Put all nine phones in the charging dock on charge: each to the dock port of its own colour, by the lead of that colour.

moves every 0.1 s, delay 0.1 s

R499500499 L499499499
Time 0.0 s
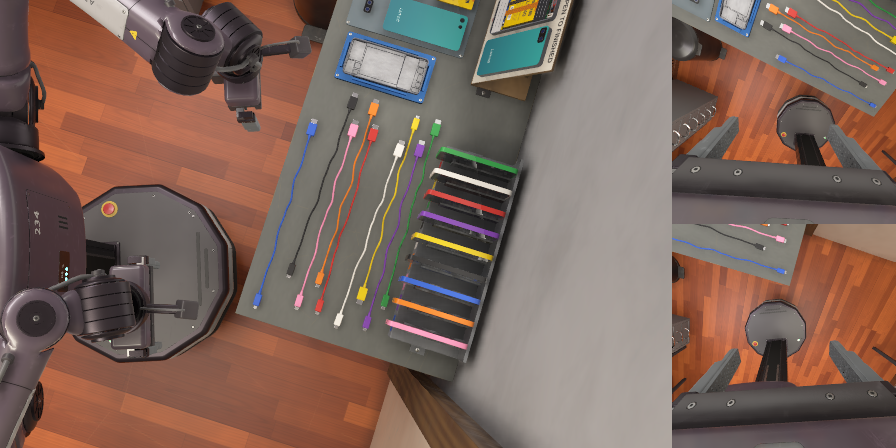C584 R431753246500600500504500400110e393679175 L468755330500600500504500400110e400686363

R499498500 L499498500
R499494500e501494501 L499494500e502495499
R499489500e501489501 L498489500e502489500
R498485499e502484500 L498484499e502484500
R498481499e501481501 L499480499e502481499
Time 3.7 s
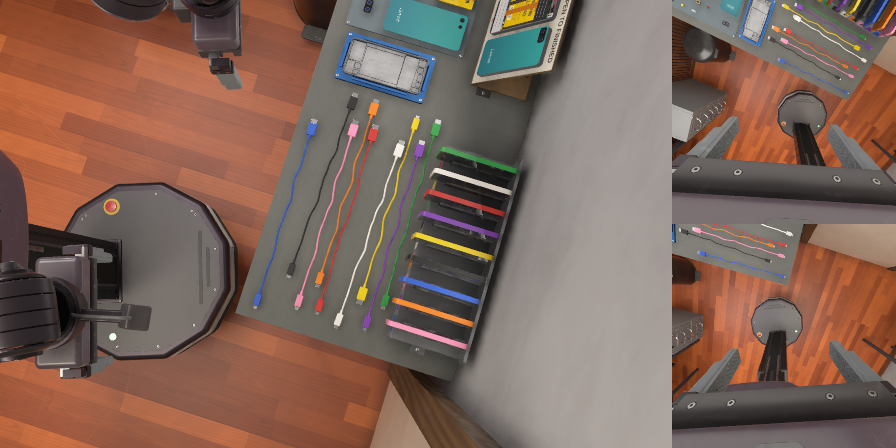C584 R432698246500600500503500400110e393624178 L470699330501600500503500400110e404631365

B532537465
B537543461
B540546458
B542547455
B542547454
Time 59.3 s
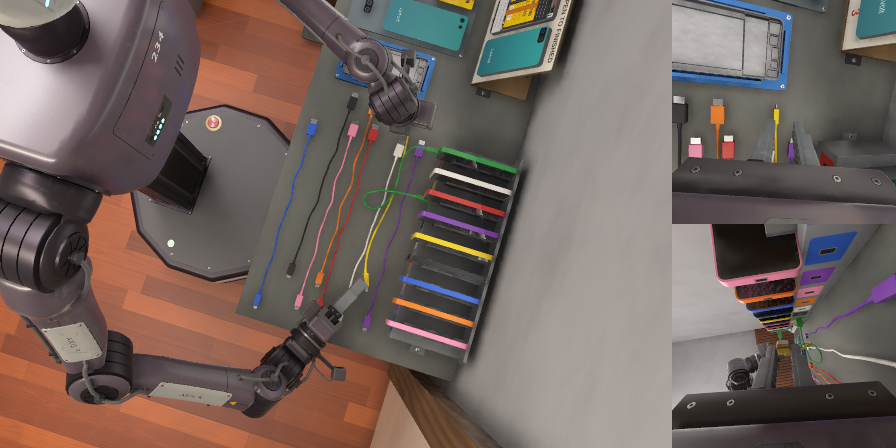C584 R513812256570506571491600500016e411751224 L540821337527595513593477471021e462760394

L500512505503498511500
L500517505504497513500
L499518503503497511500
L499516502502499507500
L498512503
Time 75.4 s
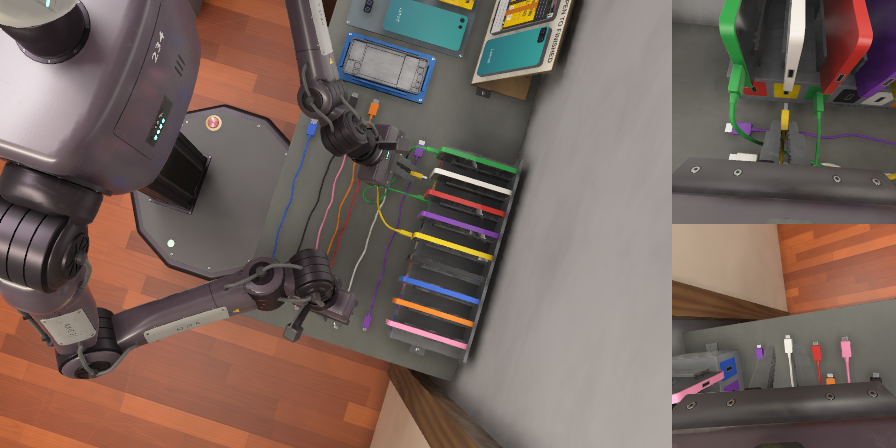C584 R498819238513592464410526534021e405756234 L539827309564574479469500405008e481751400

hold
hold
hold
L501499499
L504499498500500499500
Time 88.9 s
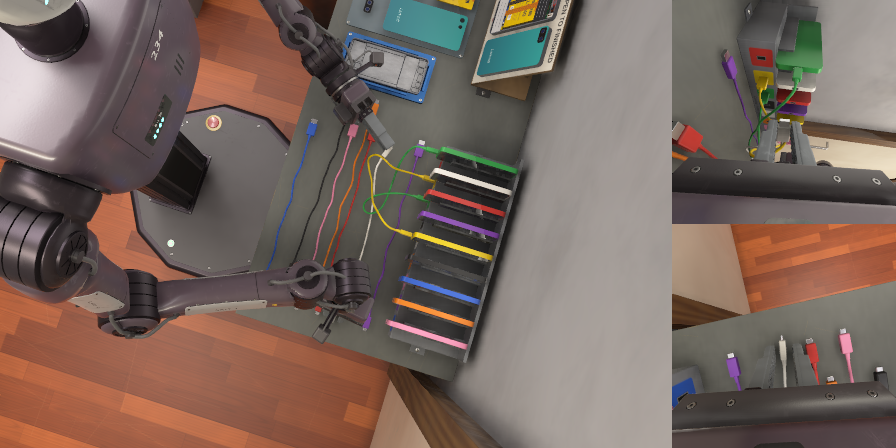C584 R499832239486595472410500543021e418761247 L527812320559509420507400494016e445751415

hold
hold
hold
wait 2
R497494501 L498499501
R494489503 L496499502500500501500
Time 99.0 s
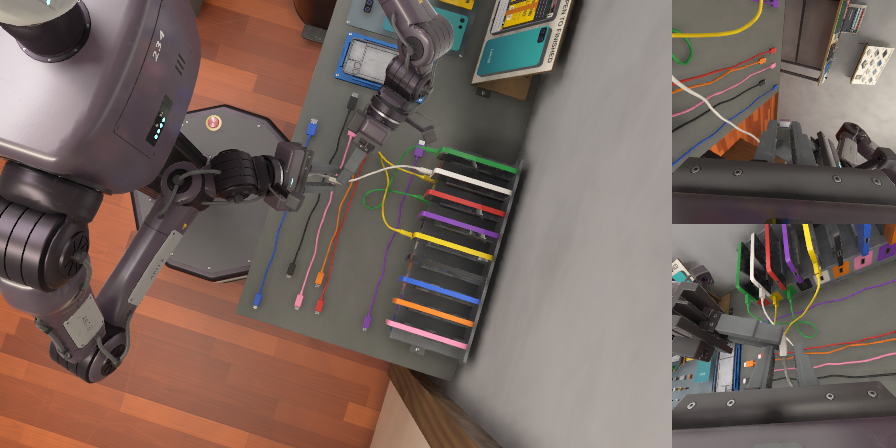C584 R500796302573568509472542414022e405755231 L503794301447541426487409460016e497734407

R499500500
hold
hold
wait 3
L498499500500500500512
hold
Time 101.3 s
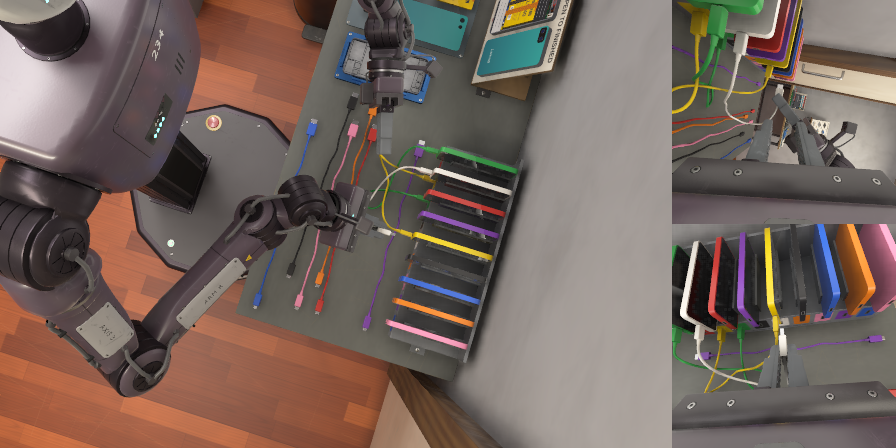C584 R523806278563576483469504405008e423752226 L524792313502522403508403478028e475736425

R506536497497500498500 L516506506511473502500
R504536504499500499500 L515506507512473501500e481502504
R506530508 L515506507512474501500
R508522509 L515506508512474502500
R508513506 L515506508512474502500
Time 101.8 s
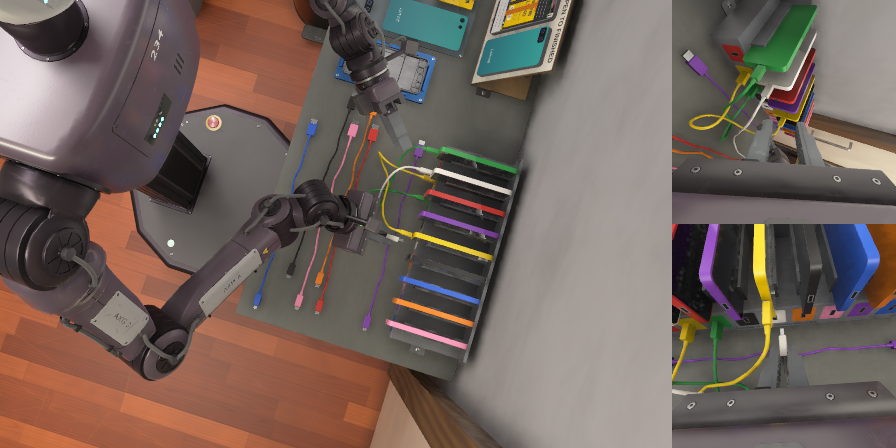C584 R527824278564574479469500405008e430754232 L533796317546542422525409466028e462737429

R505506502 L514505508512474502500
R502502500 L512507509512477506500
L510510510510480511500
L510513511508484516500
L509516511505488522500
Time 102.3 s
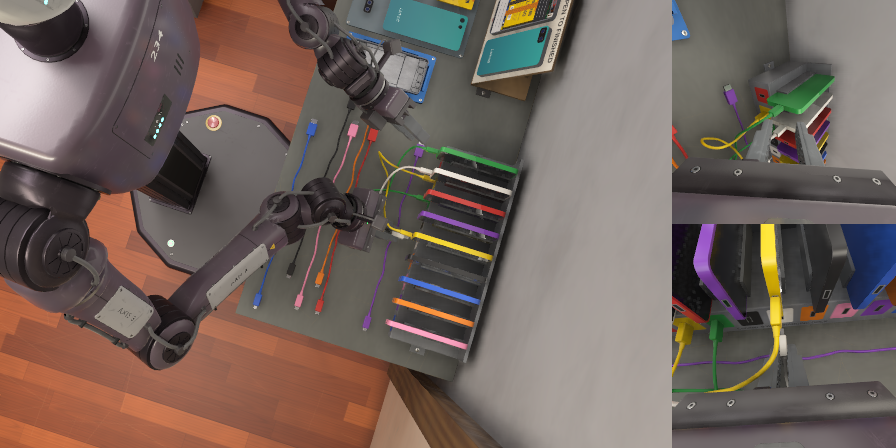C584 R530827279564574479469500405008e431755236 L540801322565563458552423464028e455747420

L509517512504490525500e504521467
L508519513504491526500e499529447
L505525510505493526500
L500531505506496526500
R499499499 L498528501505499520500
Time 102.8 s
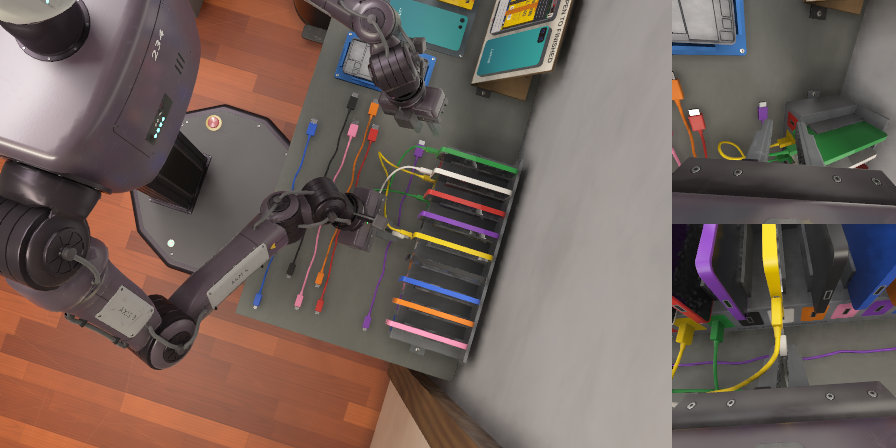C584 R530827279564574479469500405008e431755236 L546813329534591475587460471028e457759397

L498521499504501513500
L498511500503501507500
hold
hold
L499499500
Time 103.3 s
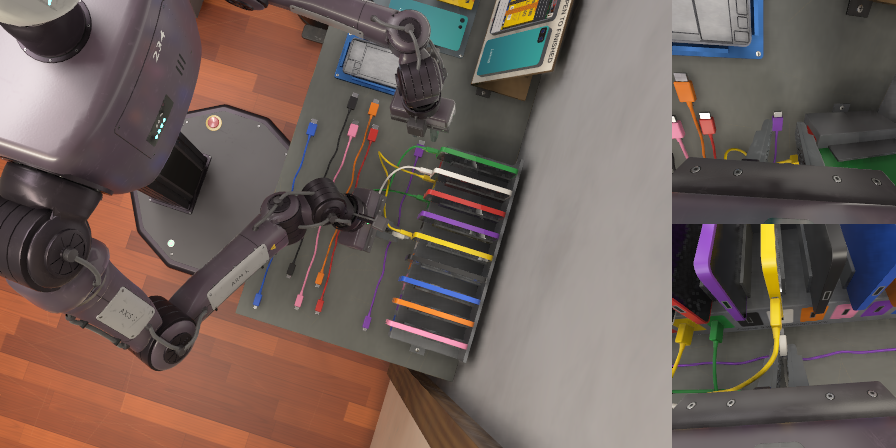C584 R530827279564574479469500405008e431755236 L545821328517597480592478469028e463762382

hold
R501500499
R504499499
R507498498500500499500
R509499497
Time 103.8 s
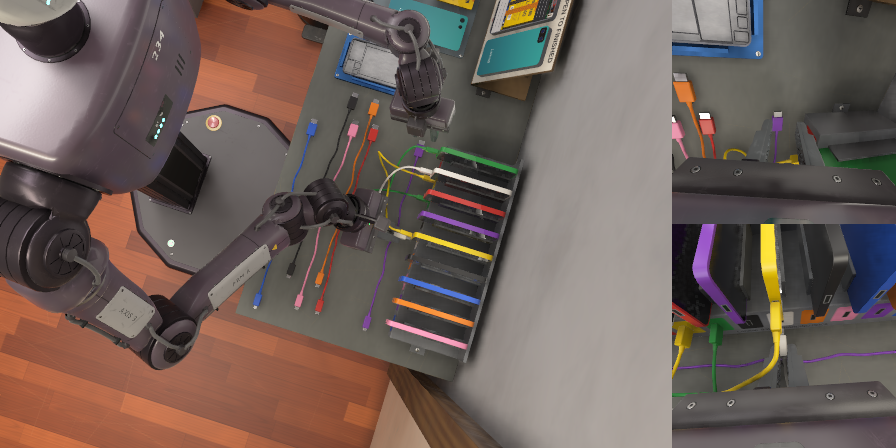C584 R531827278564574479469500405008e432755236 L545821328517597480592477469028e464762382

R510499496500500499500
R511499496
R513499496
R515499495
R517498494
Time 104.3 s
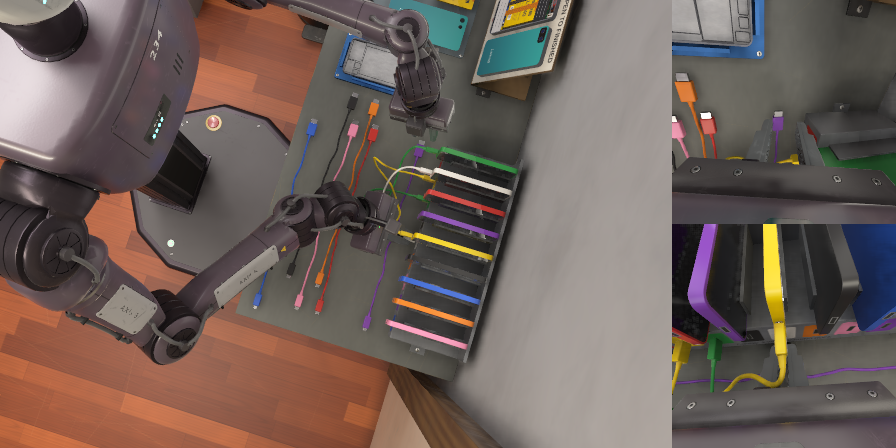C584 R536827277564574479469500405008e434755238 L545821328517596480592477469028e464762382

R515498494
hold
R515498494
hold
hold
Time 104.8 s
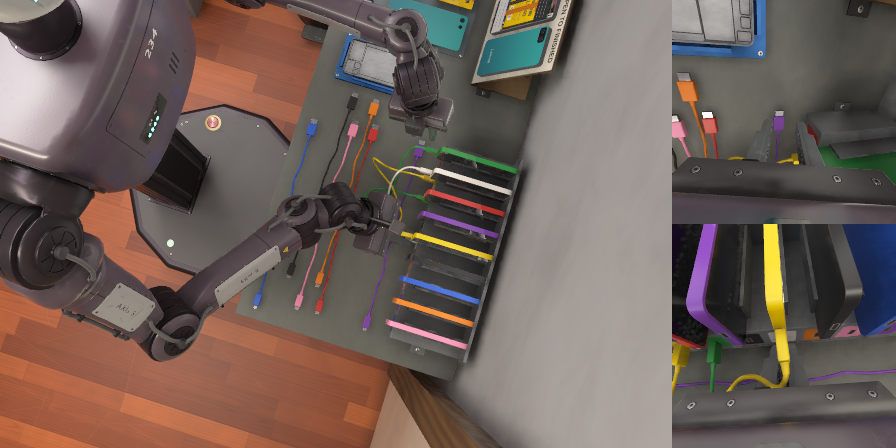C584 R537827277563575479469500405008e434755239 L545821329517596480592477469028e464762382

R510498496
R504499498e502497496
R500499499
R497498500
R497498501
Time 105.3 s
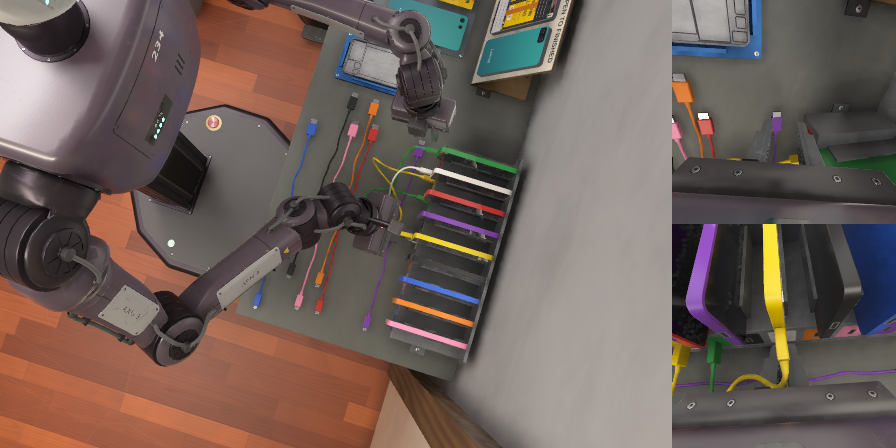C584 R537827277564574480469500405008e435755238 L546821328517597480592477469028e464762382

R497498501
hold
hold
R497498501500500500510
R496498501500500500509
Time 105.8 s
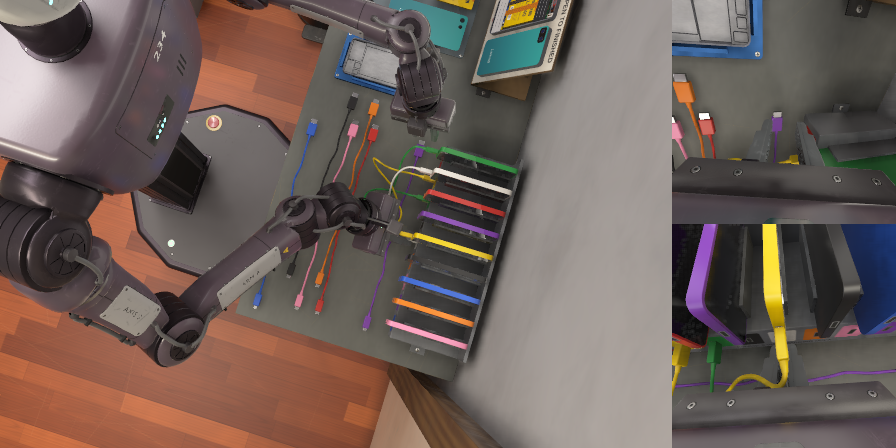C584 R537827277564574479469500405008e434755237 L545821328517597480592477469028e463762382

hold
hold
hold
hold
R500500499
R498496500
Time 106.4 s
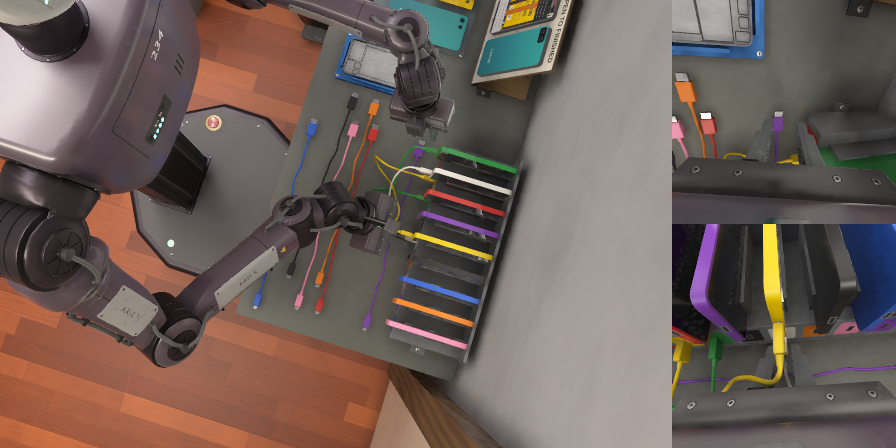C584 R535827277564574479469500405017e434755237 L545821328517597480592477469028e463762382

R493491502
R483481505
R475471507
R471467507501501499500
R470467504503503499508
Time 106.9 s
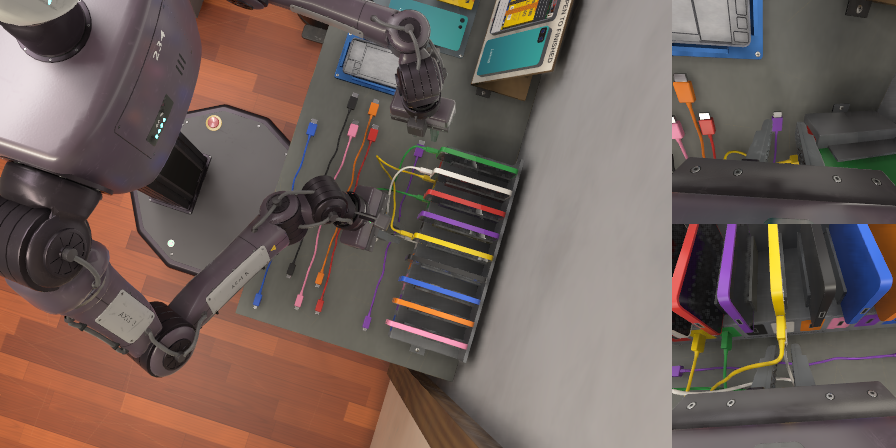C584 R529819279564574480469500405017e431753233 L545821328517597480592477469028e463762382

R477476497510507500500
R487487488516511500500
R493495480520514499500e455506500
R496498476523516498500e453506506
R497500474524516499500e455507513
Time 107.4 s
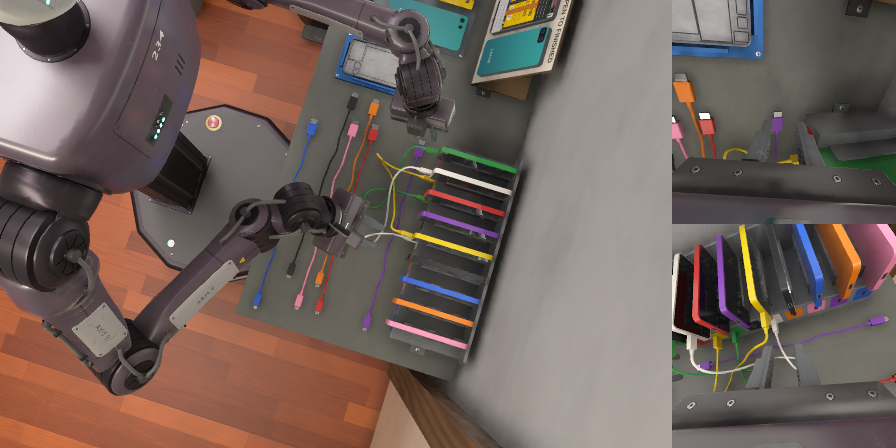C584 R519808276563577487455522414025e416753227 L545821328517597480592477469028e464762382

R497500474524516499500e461507519
R498500474524517499500e470506521
R498500474523517500500
R498500471522518503500
R497500468520520506500
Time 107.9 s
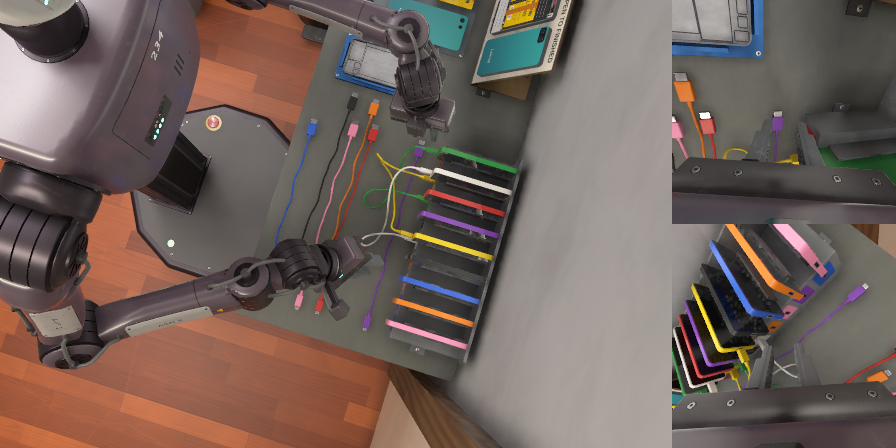C584 R518808261562578503433555451025e397756237 L545821328517597480592477469028e464762382

R496501466518520508500
R496501466518520509500e518509520
R496502467517520510500
R496504468517520512500
R496514475514516515500
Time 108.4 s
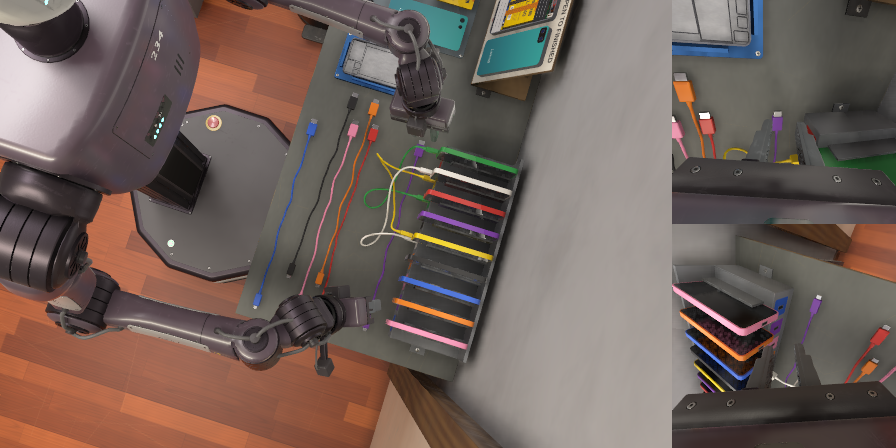C584 R516809243553584510415553501025e402761250 L545821328517597480592477469028e464762382

R498524484511511518500
R499524493508505517500
R499519499505501513500
R498511500502500507500
R498503500
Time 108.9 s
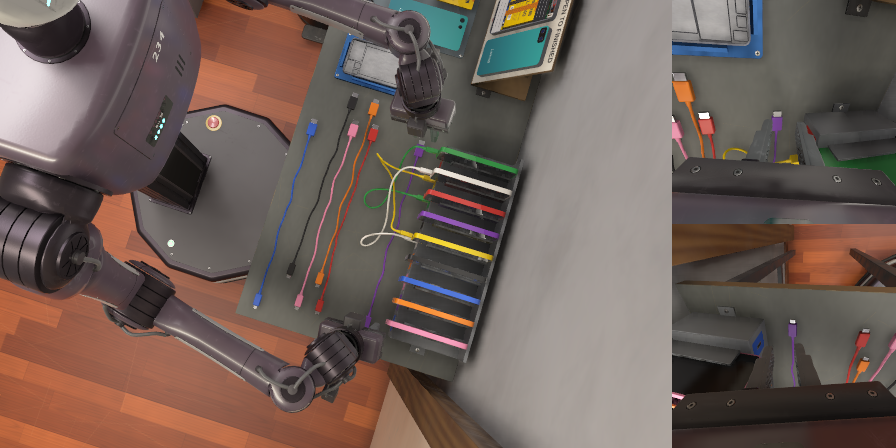C584 R515820235530593520406524526025e423761250 L545821328517597480592477469028e464762382

hold
L499499501
hold
hold
hold
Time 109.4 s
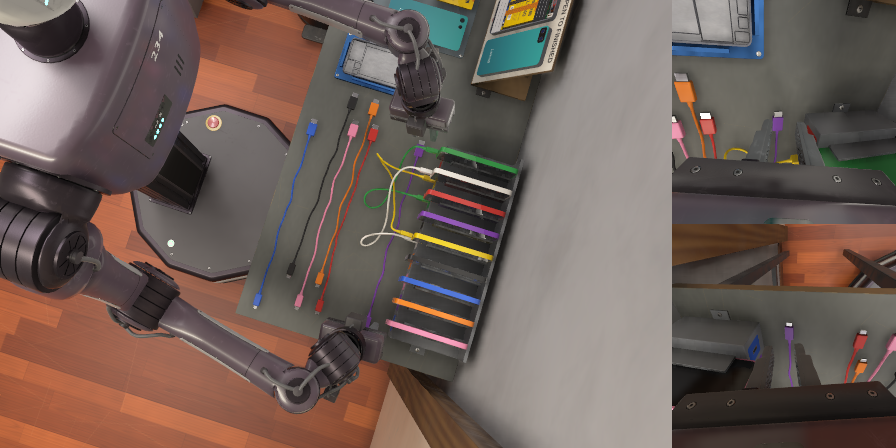C584 R515821235528594520406523526025e424761250 L545821328517597480592477469028e464762382

R500500500
hold
hold
R499502501501501504500
R499507501502501507500
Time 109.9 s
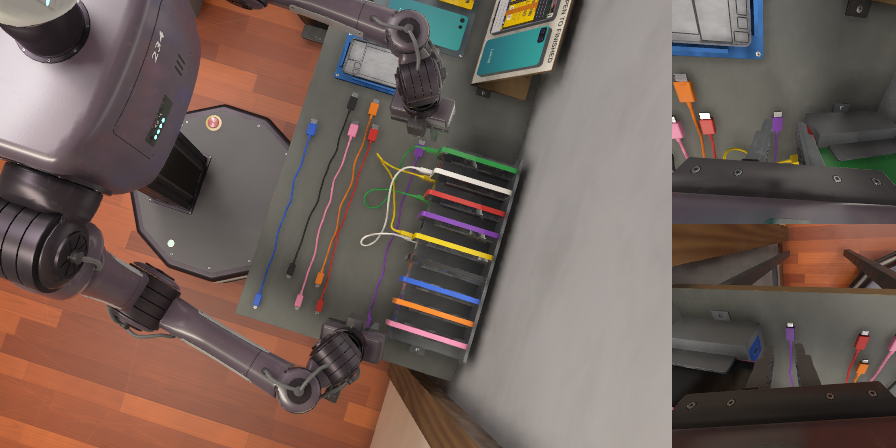C584 R515822235528594520406523526025e424761250 L545821328517597480592477469028e464762382

R500513500504501511500
R499517500504502514500e533491498
R499517501503501510500
R498515502502500506500
R497510500
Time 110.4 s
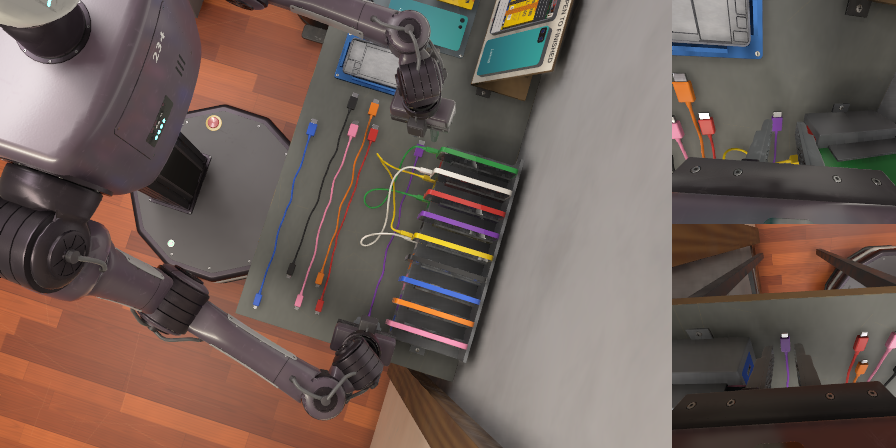C584 R515829235510596526404503529025e436758248 L546821328517597480592477469028e464762382

R498505500
R499502501
hold
hold
R500499500500500500475
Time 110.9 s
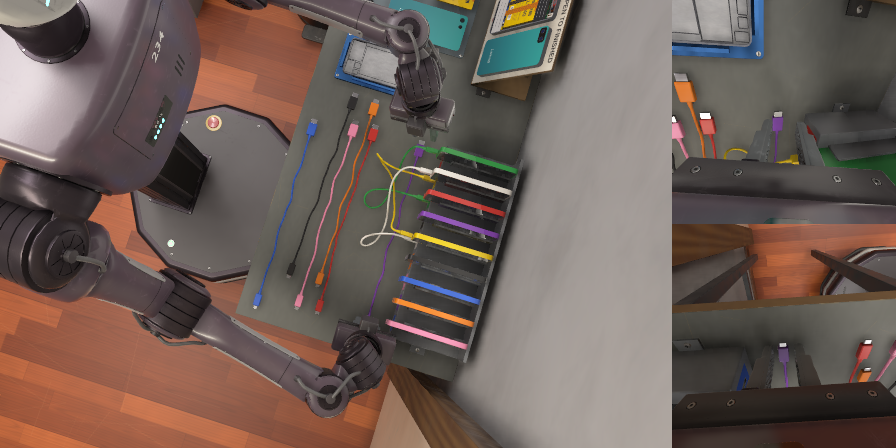C584 R515833235508596526404500529025e437757247 L545821328517597480592477469028e463762382

hold
hold
hold
hold
hold
